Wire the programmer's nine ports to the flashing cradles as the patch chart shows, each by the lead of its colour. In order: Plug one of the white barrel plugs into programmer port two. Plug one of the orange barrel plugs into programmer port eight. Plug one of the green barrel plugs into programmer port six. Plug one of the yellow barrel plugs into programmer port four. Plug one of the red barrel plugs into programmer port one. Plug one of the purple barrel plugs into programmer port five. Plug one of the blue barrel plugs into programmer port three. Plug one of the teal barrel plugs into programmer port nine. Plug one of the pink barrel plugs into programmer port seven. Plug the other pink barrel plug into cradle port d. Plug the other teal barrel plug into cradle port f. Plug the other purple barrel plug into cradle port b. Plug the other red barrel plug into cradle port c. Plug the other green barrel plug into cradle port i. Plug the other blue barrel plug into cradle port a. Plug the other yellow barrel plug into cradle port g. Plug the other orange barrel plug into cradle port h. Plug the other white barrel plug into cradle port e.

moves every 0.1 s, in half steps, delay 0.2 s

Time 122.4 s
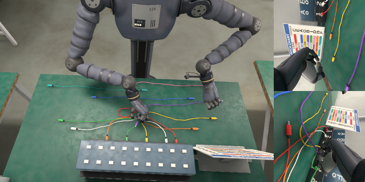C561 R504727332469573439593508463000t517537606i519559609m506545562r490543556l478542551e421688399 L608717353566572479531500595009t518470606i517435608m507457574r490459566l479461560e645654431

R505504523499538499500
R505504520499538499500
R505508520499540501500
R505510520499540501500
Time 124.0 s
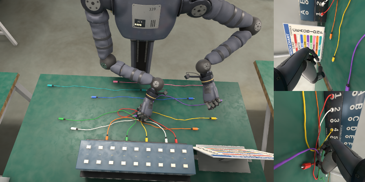C561 R504741346432573490518504402000t517537606i519559609m506545562r490543556l478542551e462702413 L608717353566572479531500595009t518470606i517435608m507457574r490459566l479461560e645654431

hold
hold
hold
Rt503520487i504480486m500500501r500500501
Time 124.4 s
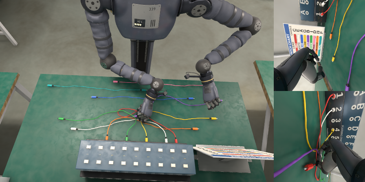C561 R505743345432573490518503402000t517537606i519559609m506545562r490543556l478542551e462702413 L607717353566572479531500595009t518470606i517435608m507457574r490459566l479461560e645654431

Rt502510494i502489493m500499505r500499502l501499503
Rt501497499i500501498m500498508r500499505l501497505
Rt501493501i499506499m500498508r500498505l500498504
Rt501492501i499507499m500500506l500499503
Rt500494501i499507501m500501504r500500502
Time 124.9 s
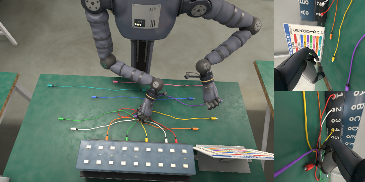C561 R505743345432573490518503402000t517536606i518559608m506543567r490542558l479540554e462702413 L607717353566572479531500595009t518470606i517435608m507457574r490459566l479461560e645654431

Ri499505501r500500502l501500502
Rr500500502
Rr500500502l501500502
Rr500500502l500500502
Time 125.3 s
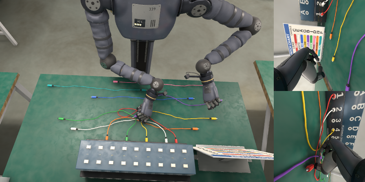C561 R505743346432573490518504402010t518529606i518565607m507543574r490541562l478539557e462702413 L607717353566572479531500595009t518470606i517435608m507457574r490459566l479461560e645654431

R499490499
R497472500
R493450498499500501500i500500501r500499501
R486434497496500501500t500501500i500498500
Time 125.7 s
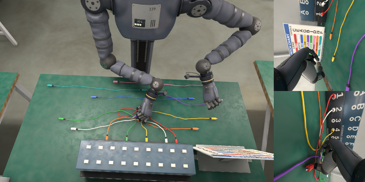C561 R504742346432573490518504402011t518529606i517566608m507543574r490541565l478539559e462702413 L608717353566572479531500595009t518470606i517435608m507457574r490459566l479461560e645654431

R482434498496502501500
R482450498496502501500
R486470497i500499500
R493488498499500501500
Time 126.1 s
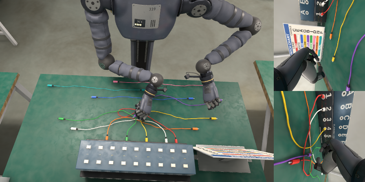C561 R502730345432573489518501402010t518529606i517566608m507543574r490540566l478539560e460702412 L607717353566572479531500595009t518470606i517435608m507457574r490459566l479461560e645654431

hold
hold
R499504501501496499500
R500510503503490494500
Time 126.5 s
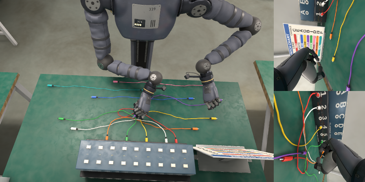C561 R500726345432572488518500402009t518530606i517565608m507543574r490540566l478539560e458702412 L607717353566572479531500595009t518470606i517435608m507457574r490459566l479461560e645654431

R498512504505486493500
R497514503505484493500e469500504
R497518503506480489500e459500505
R499520501508474485500
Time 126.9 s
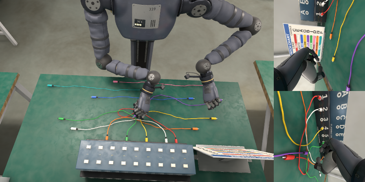C561 R500728345435574485524501403009t518530606i517565608m507543574r490540566l478539560e456702413 L607717353566572479531500595009t518470606i517435608m507457574r490459566l479461560e645654431

R498520504509472483500
R497520503509472486500
R499520501509472486500
R499522501508472485500
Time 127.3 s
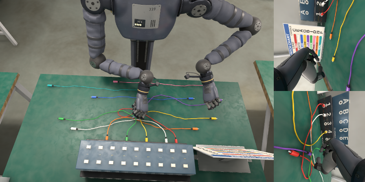C561 R500732345445581479541504409009t518530606i517565608m507543574r490540566l478539560e446702415 L607717353566572479531500595009t518470606i517435608m507457574r490459566l479461560e645654431

R499526501508474485500
R499530501509476486500
R499530501505486490500
R499528501502494496500
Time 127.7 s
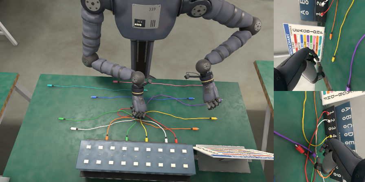C561 R500737346458587474559504419009t518530606i517565608m507543574r490540566l478539560e436700416 L607717353566572479531500595009t518470606i517435608m507457574r490459566l479461560e645654431

R500522500
R500514500
R500508500
hold
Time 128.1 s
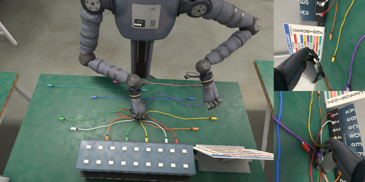C561 R501743346464589474565504424009t518530606i517565608m507543574r490540566l478539560e433699417 L607717353566572479531500595009t518470606i517435608m507457574r490459566l479461560e645654431

hold
hold
Rt500503500i501495500
Rt500504500
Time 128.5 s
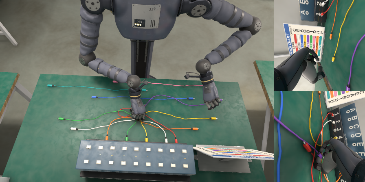C561 R501744346464589474565504424009t517530606i517565608m507543574r490540566l478539560e433700417 L607717353566572479531500595009t518470606i517435608m507457574r490459566l479461560e645654431

Ri501494500
Rt500504500i500494500
Ri500494500
Ri501494500
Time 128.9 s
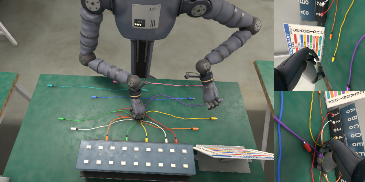C561 R501744346464589474565504424005t517531607i518560608m507543574r490540566l478539560e433700417 L607717353566572479531500595009t518470606i517435608m507457574r490459566l479461560e645654431

Rt501504498i501495497
Rt502514492i503486491m500500498r500500498l501500498
Rt503523486i505480484m500500497r500500497
Rt503524485i505479483m500500497l501501497
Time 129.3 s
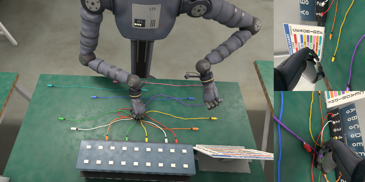C561 R501744346464589474565504424003t517532607i519556609m507543574r490540566l478539560e433700417 L607717353566572479531500595009t518470606i517435608m507457574r490459566l479461560e645654431

Rm500500497r500500497
Ri505478483m500500497r500500497l501500497
Rm500500497l500500498
Rm500500497r500500497l500500498
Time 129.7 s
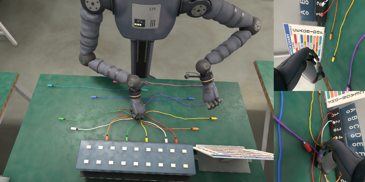C561 R501744346464589474565504424001t517534606i519556609m507544570r490540563l479540557e433700417 L607717353566572479531500595009t518470606i517435608m507457574r490459566l479461560e645654431

Ri505477483m500500497l500500498
hold
R500494500m500500497r500501498l500501498
R500486500
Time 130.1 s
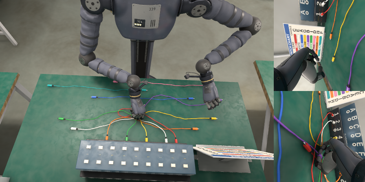C561 R501744346464589474565504424001t517534607i519556609m507544566r490540559l479540554e433700417 L607717353566572479531500595009t518470606i517435608m507457574r490459566l479461560e645654431

R499476499499504501500
R500468500497510506500t504524485m500501499r500501499l500501499
R503458500494518511500
R506452500494526517500e547508484
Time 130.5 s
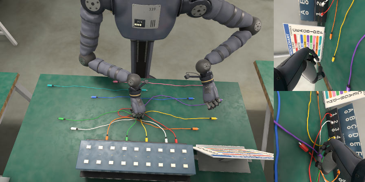C561 R500740346463589474563503422001t517534607i519556609m507544564r490541557l478541552e433700417 L607717353566572479531500595009t518470606i517435608m507457574r490459566l479461560e645654431

R511454498492530518500i505477482r500501499
R516462496492530518500
R519490497492530518500
R520520498492530518500
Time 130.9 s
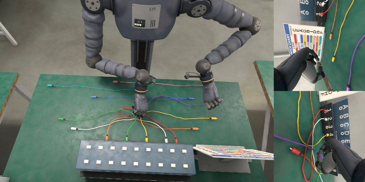C561 R501731345449583478547505412000t517535606i519556609m507545563r490542556l478541551e442701414 L607717353566572479531500595009t518470606i517435608m507457574r490459566l479461560e645654431

R516542499492530518500
R510550499492528515500
R503548500495518510500
R500538500
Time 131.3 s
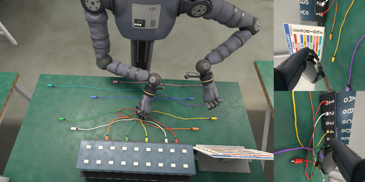C561 R504735345434574486525505403000t517535606i519556609m507545563r490542556l478541551e457702413 L608717353566572479531500595009t518470606i517435608m507457574r490459566l479461560e645654431

R499526501499500501500
R499516501
R500508500
R500504500
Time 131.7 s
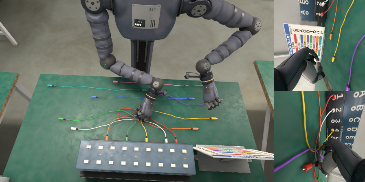C561 R504742345431572489520503402000t517535606i519556609m507545563r490542556l478541551e462702413 L607717353566572479531500595009t518470606i517435608m507457574r490459566l479461560e645654431

hold
hold
hold
hold
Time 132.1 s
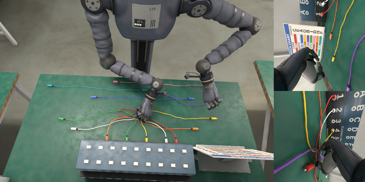C561 R504743345431572488520503402000t517535606i519556609m507545563r490542556l478541551e462702413 L607717353566572479531500595009t518470606i517435608m507457574r490459566l479461560e645654431

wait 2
Rt504523485r499501499
Rt503519489i504482486m500500501r499500501l500500501
Rt502508496i501494494m500499506r500500504l501498503
Rt501497500i499506498m500498508r500498508l501497505
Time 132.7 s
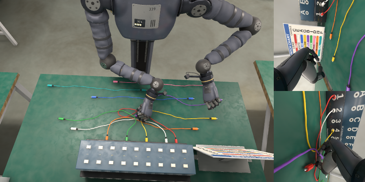C561 R504743345431572488520503402000t517535606i519556609m507545563r490543556l478541551e462702413 L607717353566572479531500595009t518470606i517435608m507457574r490459566l479461560e645654431

Rt501494501i499509499m500499506r500499505l501498506
Rt501493501i499509499
Ri499507500m500500502r500500502l500501503
Ri499505500m499501504l500500502
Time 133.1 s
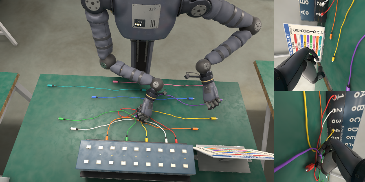C561 R504743346431572488520503402004t517532606i518560607m507543570r490541562l479539556e462702413 L607717353566572479531500595009t518470606i517435608m507457574r490459566l479461560e645654431

R500500500r500500502
hold
Rt500501500i500500501r500499501
R500484500i500499501r500499501
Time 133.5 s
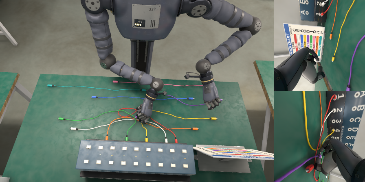C561 R504743345431572488520503402012t518528607i517567607m506544574r490541564l478539559e462702413 L607717353566572479531500595009t518470606i517435608m507457574r490459566l479461560e645654431

R497464500
R490444498499500499500i500498500
R483432496496500498500i500498500e481498488
R480438496494500500500e479496486
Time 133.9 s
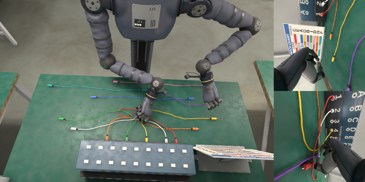C561 R504739345431572488520503402012t518529607i517567608m506544574r490540566l478539560e461702413 L608717353566572479531500595009t518470606i517435608m507457574r490459566l479461560e645654431

R483454496
R487476498
hold
R500498500
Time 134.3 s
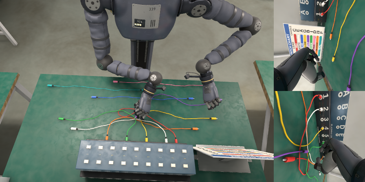C561 R501727345432572486520501402011t518529607i517566608m506544574r490540566l478539560e457701411 L607717353566572479531500595009t518470606i517435608m507457574r490459566l479461560e645654431

hold
R500500500t500501500i501497500
R504504504500496500500t500504500i501494500
R509508510500490500500
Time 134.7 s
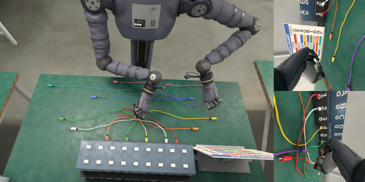C561 R500726345432572486520501402011t518529607i517566608m506544574r490540566l478539560e457701411 L608717353566572479531500595009t518470606i517435608m507457574r490459566l479461560e645654431

R512510513500484500500i500495500
R514510512500480500500t500502499i500497499
R515514513501474501500
R519520518503466500500
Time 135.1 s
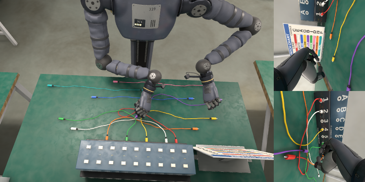C561 R502727346433572482527501404004t518533607i518560609m506544574r490540566l478539560e456702412 L608717353566572479531500595009t518470606i517435608m507457574r490459566l479461560e645654431

R518524519504464502500t500501499i501496498m500500499r500500499l500500499
R516524518504462502500t500499501i500499500m501500500r500500501l501500500
R516532515503464500500t500502499i500497498m500500499r500500499l501500499
R515542513503468500500t500501501i500502501m500500501r500500501l501500500e462496500
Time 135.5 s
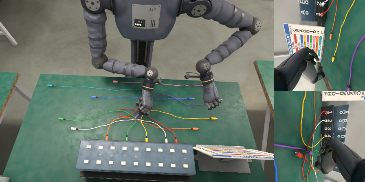C561 R506731349438571468548503412002t518534606i519558607m506544574r490540566l478539559e449702414 L607717353566572479531500595009t518470606i517435608m507457574r490459566l479461560e645654431

R509544510503478500500i500502501e475496499
R504536504l500500501e490500501
R503528503e498500504
R501518501
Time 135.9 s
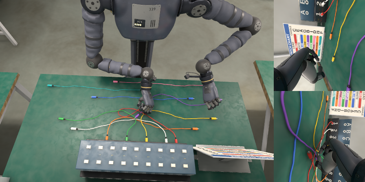C561 R509739351446572456567505426000t518535606i519558607m506544574r490540566l479539559e442701414 L607717353566572479531500595009t518470606i517435608m507457574r490459566l479461560e645654431

R501510501
R500508503500500500500
hold
hold
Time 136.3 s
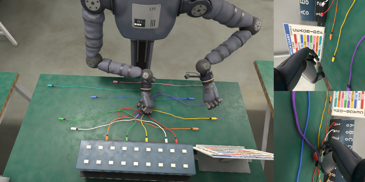C561 R509743351446572456567504426000t517536606i519558607m506544575r490540566l479539560e442701415 L607717353566572478531500595009t518470606i517435608m507457574r490459566l479461560e645654431

Ri499501501
R500500500500500500500
hold
Rt502500500
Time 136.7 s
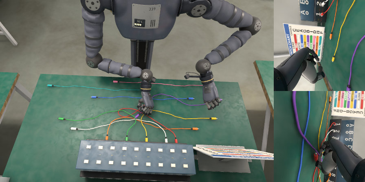C561 R510743352447572455567504426000t516536606i518558607m506544575r490540566l479539560e442701415 L607717353566572479531500595009t518470606i517435608m507457574r490459566l479461560e645654431

hold
R500500500
hold
hold
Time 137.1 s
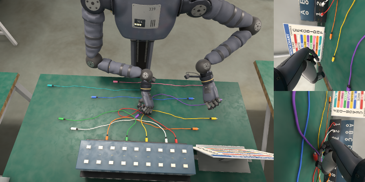C561 R510743351447572455567504426000t517536606i518558608m506544575r490540566l479539560e442701415 L607717353566572479531500595009t518470606i517435608m507457574r490459566l479461560e645654431

hold
Rt502496500i499505500
R500504500t502491502i498510500
R499508501t502490503i498510500
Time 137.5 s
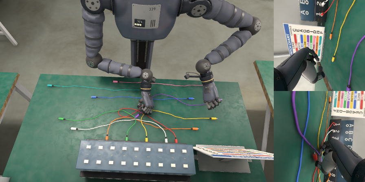C561 R510742351447572455567504426000t517535606i518558608m506544575r490540566l479539560e442701415 L607717353566572479531500595009t518470606i517435608m507457574r490459566l479461560e645654431

Rt502492501i498508500
hold
R497506500t503497499
R497504497i499501500
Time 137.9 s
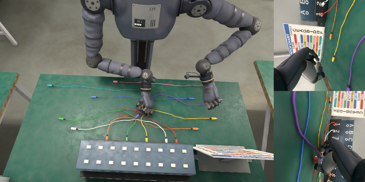C561 R510743351447572455567504426013t516527607i517567607m506544575r490540566l479539560e442701415 L607717353566572479531500595009t518470606i517435608m507457574r490459566l479461560e645654431

R495504494i499500501
R491504490t503500501i499499501
R485504487i500498501
R481504485t502502500
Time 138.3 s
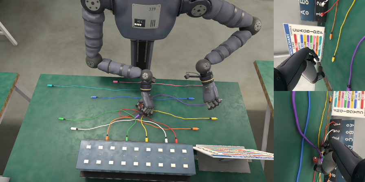C561 R509743351447572455567504426016t517525606i517569607m506544575r490540566l479539560e442701415 L608717353566572479531500595009t518470606i517435608m507457574r490459566l479461560e645654431

R479502484i500499501
R478502482t499503499i500497500m500500499r500500499l500500499
R479502484t498509497i501492497m500500497r500500497l500500498
R481502485t499513496i502488495l501500497
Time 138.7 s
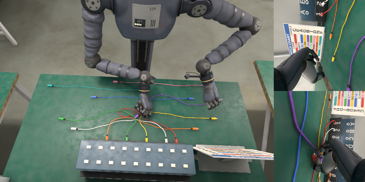C561 R507743348447572455568504426013t520527606i517566607m506544575r490540566l479539560e440701414 L608717353566572479531500595009t518470606i517435608m507457574r490459566l479461560e645654432

R484502488t500510497i502491497m500500497r500500497
R489502491t500503500i500496500m500500497r500500497l501501497
R493504495i500500502m500500497r500500497
R496506498t499495503i499503503m500500497r500500497l500500498
